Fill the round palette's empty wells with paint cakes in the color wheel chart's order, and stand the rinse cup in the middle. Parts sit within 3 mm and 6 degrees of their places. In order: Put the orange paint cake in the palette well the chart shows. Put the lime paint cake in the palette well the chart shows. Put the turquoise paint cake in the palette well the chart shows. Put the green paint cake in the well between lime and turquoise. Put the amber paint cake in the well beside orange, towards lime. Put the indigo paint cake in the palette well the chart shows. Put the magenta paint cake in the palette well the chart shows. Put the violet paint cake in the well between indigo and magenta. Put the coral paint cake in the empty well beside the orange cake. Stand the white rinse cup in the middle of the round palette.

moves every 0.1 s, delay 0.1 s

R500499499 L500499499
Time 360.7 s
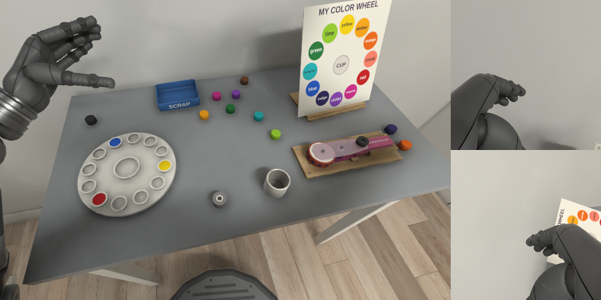C555 R548500331435507575573532560096t515488623i521606624m504606625r487607622l472604602e619538279 L448552334592507540535535413096t515512623i521394624m504394625r487393622l472396602e399616242

Rm500498500
Ri498500500m500481499r500489501l500498501
Ri496500500m500456485r500458494l502476507
Ri495500500m502445462r502437467l506446496
Rm502459456r503449447l507439468
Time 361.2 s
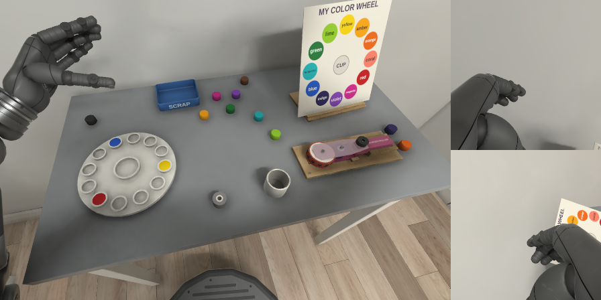C555 R548500331435507575573532560086t515488623i518605624m504572617r487577620l473589608e619538279 L448552333592507540535535413096t515512623i521394624m504394625r487393622l472396602e399616242

Ri498500500m502482469r502477457l505461455
Rl501489465
Rm500499494r500500496l500500486
Ri500499500m500500495r500501495l500501493
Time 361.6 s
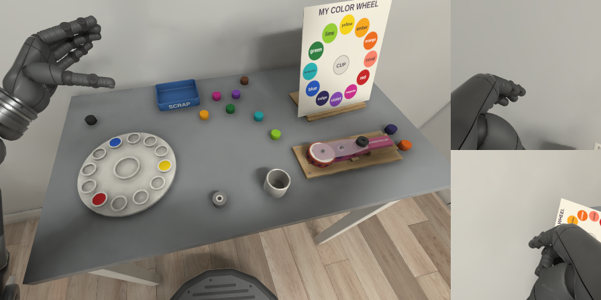C555 R548500331435507575573532560071t515488623i516605624m506543578r490539571l478538564e619538279 L448552333592507540535535413096t515512623i521394624m504394625r487393622l472396602e399616242

R503504499500499499500t500506501i500494501 L495498497499499501500
R509513499500498498500t500511501i500489501 L486495495496497502500
R518524499500494495500t500512501i500486501 L480492492493495504500
R527534500499490491500t500513500i500486500 L477490491489493507500
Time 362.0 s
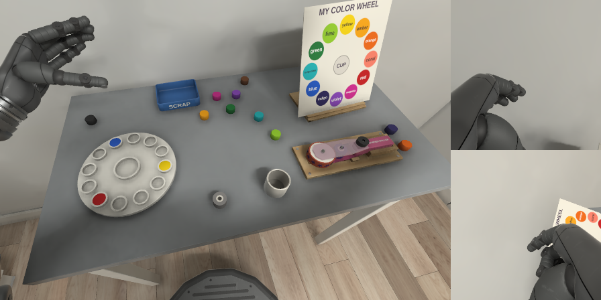C555 R550504331433509574572531562059t515496624i516596625m506543574r490540566l478539559e622541276 L444551332590510542537532413096t515512623i521394624m504394625r487393622l472396602e397615241

R532541500499488488500t500513500i500487500 L475489490487491508500
R533543500499487488500t500513500i500494500 L472488489487490508500
R533544499500487489500t500506500i500494500 L468488489487490508500
R533543499500489490500t500504500e508484419 L466488488486490509500
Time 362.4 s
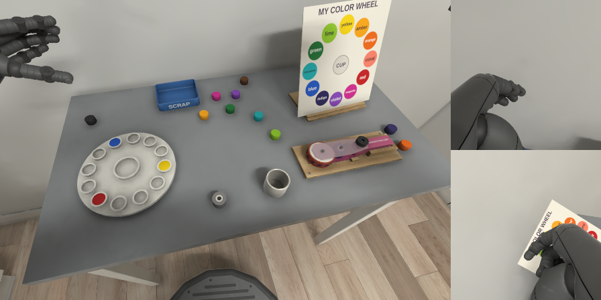C555 R563522331424521561565521573037t515511624i516582625m506543574r490540566l478539559e635549248 L433548329582528550545521413096t515512623i521394624m504394625r487393622l472396602e386605241

R533545500499490490500t500499500i500499500 L464487488486490509500
R533544501499490491500t500508499i500492499m500500499r500500499l501501499 L464487489486491508500
R535545502499490491500t500501500i500499500m500500501r501500500l501500500 L466487491486491508500
R535544502500491491500t500505500i500494500m501500500r500500499 L468488491486491509500
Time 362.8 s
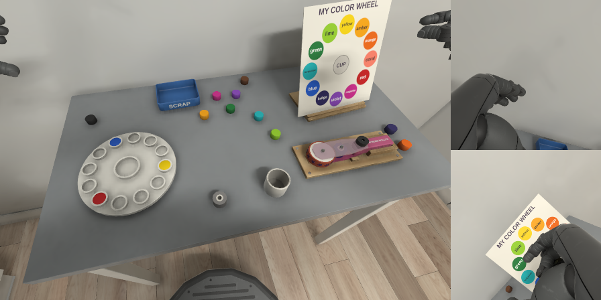C555 R578544331419534547554513583028t515516624i516576625m506543574r490540566l479539559e636541217 L416543324569550552556509418096t515512623i521394624m504394625r487393622l472396602e371584238

R534544501500491491500t500499501i500503501m500500501r500500501l500500501 L472489492487491509500
R533544501500491490500t500499500 L475490493487490509500
R533544501500491490500 L477493494488491507500
R533544501499490490500 L478496494491494505500
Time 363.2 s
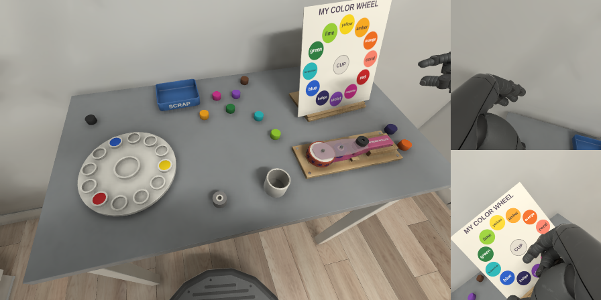C555 R591560331418543539546507589030t515515624i516578626m506543574r490540567l479539560e635542214 L406540321556566551565502424096t515512623i521394624m504394625r487393622l472396602e365570234

R533544501499490490500r500500499 L484498496495497503500
R532544502499489490500 L492499498
R533545502499489489500
R533544502500488488500
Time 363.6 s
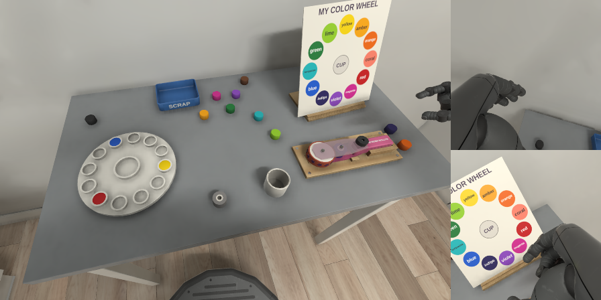C555 R607582331421556524531503595031t515515624i516578626m506543575r490540566l479539560e636549218 L400540319552571548568500427096t515512623i521394624m504394625r487393622l472396602e363563231

R531544502500487487500
R528544502499486487500
R520539501499489489500
R510531501500494493500
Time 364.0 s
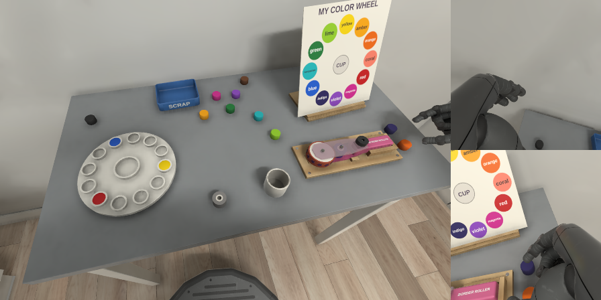C555 R618598331427567511515500599031t515515624i516578626m506543575r490540566l479539560e637551225 L400540319552571548568500427096t515512623i521394624m504394625r487393622l472396602e363563231

R503519500500497496500
R501508500
R500501500
hold
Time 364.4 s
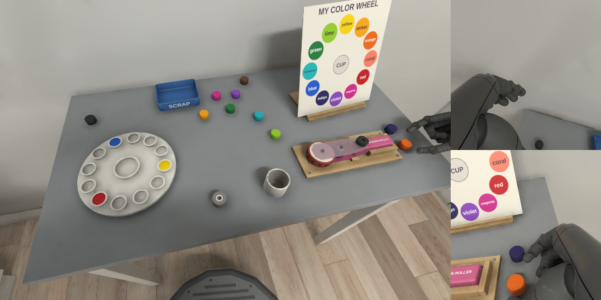C555 R620606331430571508511500599031t515515624i516578626m506543575r490540566l479539560e637551230 L400540319552571548568500427096t515512623i521394624m504394625r487393622l472396602e363563231

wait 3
R499498500
hold
R499498500
hold
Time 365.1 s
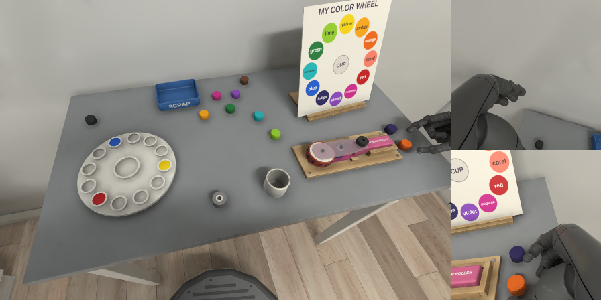C555 R619605331430571508511500599031t515515624i516578626m506543575r490540566l479539560e637551230 L400540319552571548568500427096t515512623i521394624m504394625r487393622l472396602e363563231

hold
R496505500t500504500i500496499
R493510500t500509500i500491499
R492511501500500501500t500512500i500488500
R495509501t500511500i500490500
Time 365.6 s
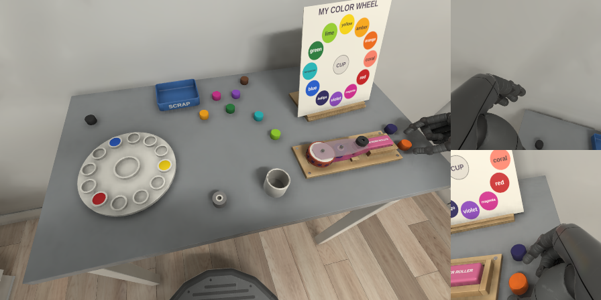C555 R618608331430571508511500599025t515518624i516574625m506543575r490540566l479539560e637551230 L400540319552571548568500427096t515512623i521394624m504394625r487393622l472396602e363563231

R497506500t500510500i500490500
Rt500503500i500495500
Rt500499500i499500500
R500500500t500504498i500495498m500500499r500500499l500500499
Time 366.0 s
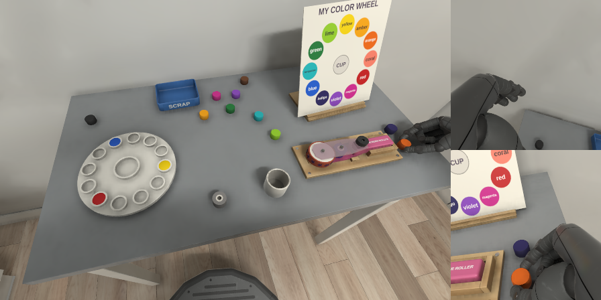C555 R617610331429570508511500599011t515528625i516565626m506543575r490540566l479539560e637551231 L400540319552571548568500427096t515512623i521394624m504394625r487393622l472396602e363563231

R500500500t500511497i501490497m500500497r500500497l500500497
Rt501514496i502487496l501500497
R499497500m500500497r500500497
R499488499t501514496i502487496m500500497r500500497l501501498
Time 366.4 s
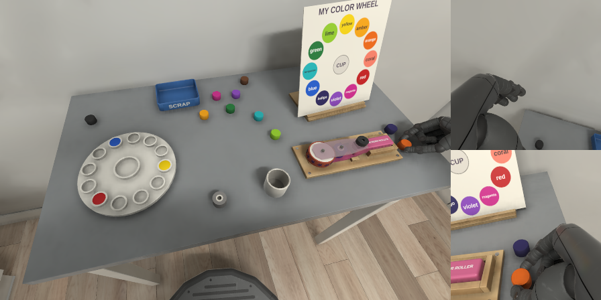C555 R617610331429570508511500599009t515529624i515563625m506544572r490540563l479539557e637551231 L400540319552571548568500427096t515512623i521394624m504394625r487393622l472396602e363563231

R496476499m500500497l501500498
R486465496500497500500m500500497r500500497l500500498
R474460493500493500500m500500497r500500497l500500498
R461467491500490500500
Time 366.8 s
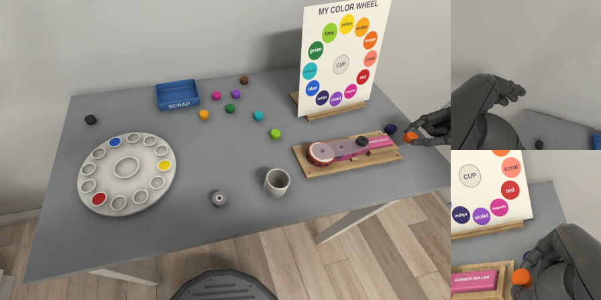C555 R613600330429570506508500600009t515529624i515563625m506544568r490540560l479540555e637551228 L400540319552571548568500427096t515512623i521394624m504394625r487393622l472396602e363563231

R452478490500490500500m500500497r500501497l500501498e501502496
R447487489500490500500
R446491489500491500500m500500497l500501498
R445495489500491500500
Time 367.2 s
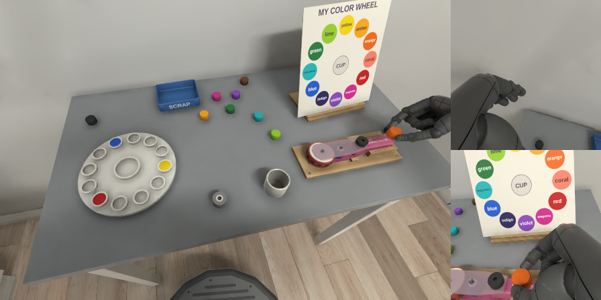C555 R593592325429571496494500600009t515529624i515563625m506544565r490541557l479541552e637551226 L400540320552571548568500427096t515512623i521394624m504394625r487393622l472396602e363563231

R444497489500492500500m500501498r499501499l500501499
R444499489500493500500
R445500489500494501500
R445500489500494501500t501513497r500502499
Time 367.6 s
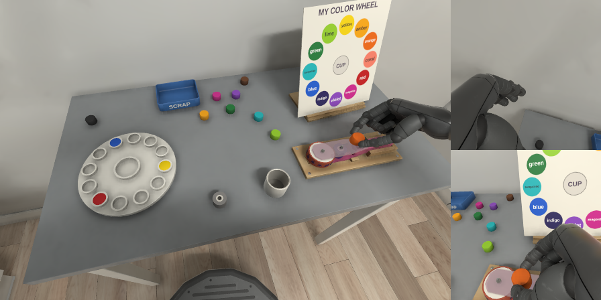C555 R567591320430571487482500598010t515529624i515563625m506545563r490542556l478542551e637550231 L400540320552571548568500427096t515512623i521394624m504394625r487393622l472396602e363563231

R445500489500494500500
R445502489500494500500
R445502489500494500500
R446503489500495500500
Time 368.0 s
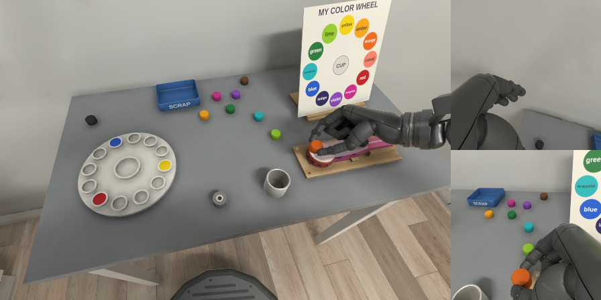C555 R547592316432571482474500597009t515529624i515563625m506545563r490543555l478542551e637551239 L400540319552571548568500427096t515512623i521394624m504394625r487393622l472396602e363563231

R446503489500495500500e490501542
R445503489500495501500e486501546
R445503489500495501500
R445504489500495500500
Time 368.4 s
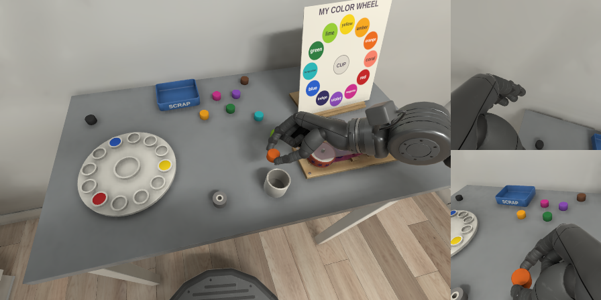C555 R524593311433571477467500594009t515529624i515563625m506545563r490543555l478542551e633552257 L400540319552571548568500427096t515512623i521394624m504394625r487393622l472396602e363563231

R445504489500495500500
R445505489500495500500
R446505488500495500500
R446505488500494500500e456517545
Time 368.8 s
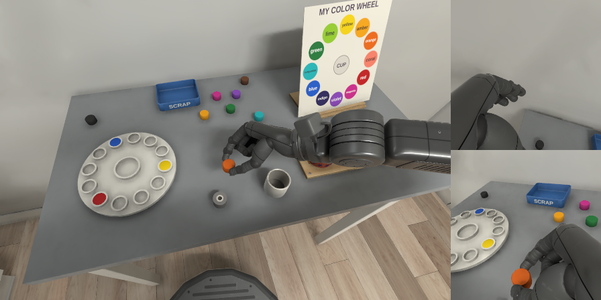C555 R501595306435571471459500591009t515529624i515563625m506545563r490543555l478542551e621557278 L400540319552571548568500427096t515512623i521394624m504394625r487393622l472396602e364563231

R446506488500494501500e452516541
R447506489501494501500
R446507488501494500500
R447507488500494500500
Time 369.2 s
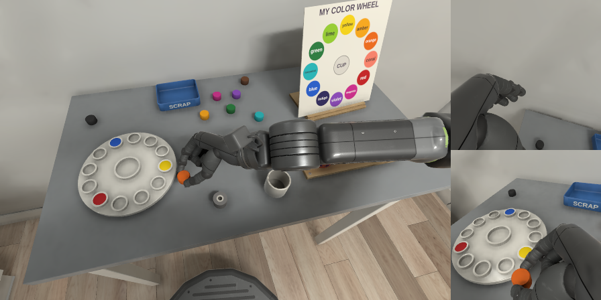C555 R478598301438571465451500587009t515529624i515563625m506545563r490543555l478542551e602564295 L400540319552571548568500427096t515512623i521394624m504394625r487393622l472396602e364563231

R450509488500494500500e448513521
R462509490e460510513
R473507492501498501500e471510508
R488504496
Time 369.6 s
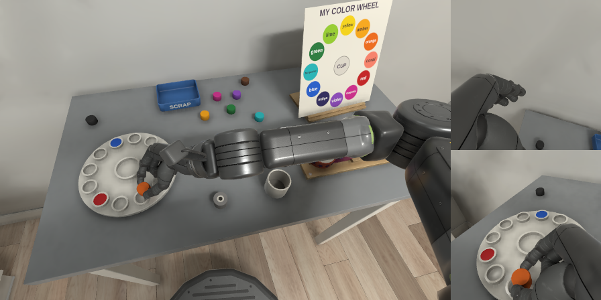C555 R459602297441571461445500584009t515529624i515563625m506545563r490543555l478542551e581570305 L400540319552571548568500427096t515512623i521394624m504394625r487393622l472396602e364563231

R497501499500500500500
hold
hold
hold
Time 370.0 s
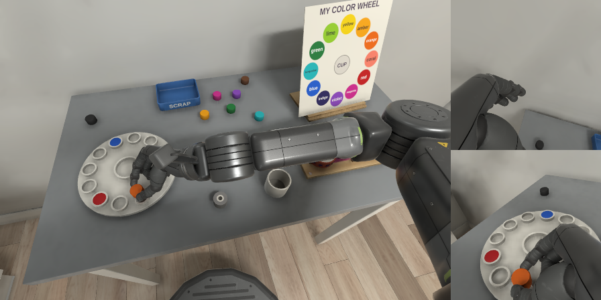C555 R457603296441571461445500583009t515529624i515563625m506545563r490543555l478542551e578571305 L400540319552571548568500427096t515512623i521394624m504394625r487393622l472396602e364563230

hold
R502499499
R503499499
hold
hold
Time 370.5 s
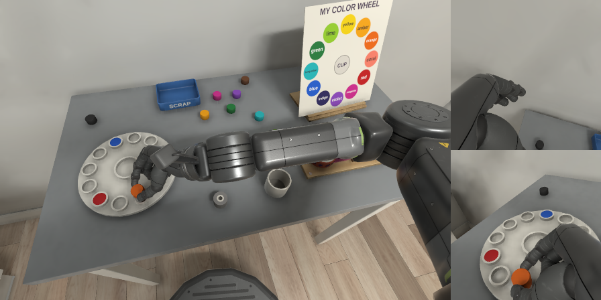C555 R457603296441571461445500583009t515529624i515563625m506545563r490543555l478542551e578571305 L400540319552571548568500427096t515512623i521394624m504394625r487393622l472396602e364563230

hold
R501500498
R502501496
R502502495
R501503497
R501503499
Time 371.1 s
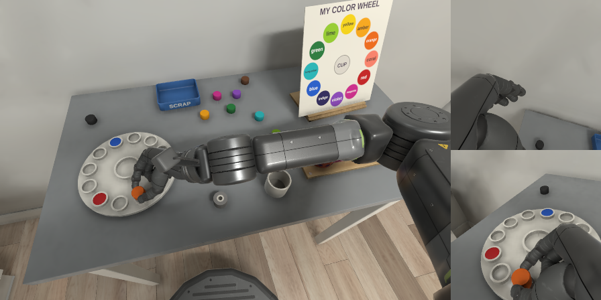C555 R458604295441571461445500583009t515529624i515563625m506545563r490543555l478542551e578572305 L400540319552571548568500427096t515512623i521394624m504394625r487393622l472396602e364563230

R501504499
R501504499
R501505499
R501503499
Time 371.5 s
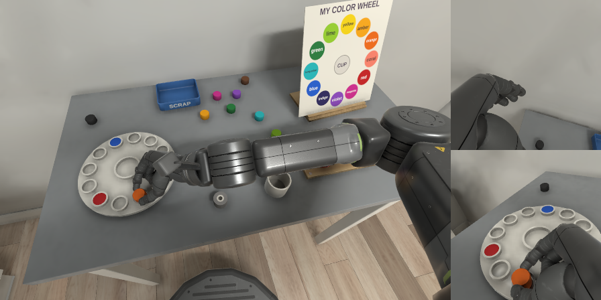C555 R458606295441571461445500583009t515529624i515563625m506545563r490543555l478542551e578574304 L400540319552571548568500427096t515512623i521394624m504394625r487393622l472396602e364563230

R501502499
hold
hold
hold
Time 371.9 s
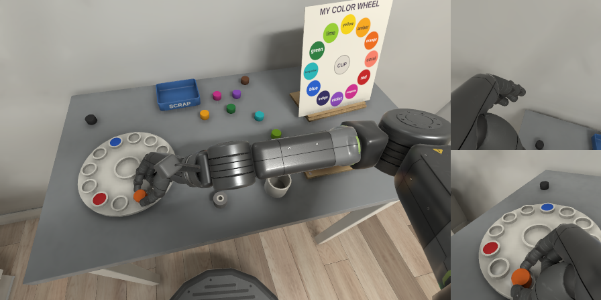C555 R458607295441571461445500583009t515529624i515563625m506545563r490543555l478542551e578574304 L400540319552571548568500427096t515512623i521394624m504394625r487393622l472396602e364563230

Rt500507498i501493498
Rt500501500i500499500
Rt500499500i500501500
R501499499500501500500t500499500i500502500
Rt500498500i500502500
